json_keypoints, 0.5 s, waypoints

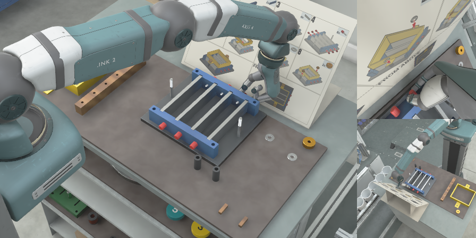R 660 -119 44, -26 64 -72, -1 -75 -66, 3, tips 15 34 124, 16 58 126, 6 45 62. Base. Camera -243 -623 1079, 52 42 -74, 63 -78 0
{"arm": {"points": [691.1, -195.6, 131.2, 660.0, -110.4, 51.7, 659.7, -127.6, 36.7], "thumb": [15.3, 33.9, 124.2], "index": [15.7, 58.5, 125.7], "middle": [6.4, 44.9, 62.3]}, "base": [0.0, 0.0, 0.000]}

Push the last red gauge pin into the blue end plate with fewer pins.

{"arm": {"points": [689.8, -195.4, 131.0, 658.8, -103.6, 57.4, 658.2, -134.0, 30.8], "thumb": [15.2, 22.8, 124.2], "index": [15.6, 71.2, 125.4], "middle": [6.4, 43.9, 70.3]}, "base": [-0.1, -0.2, 0.000]}
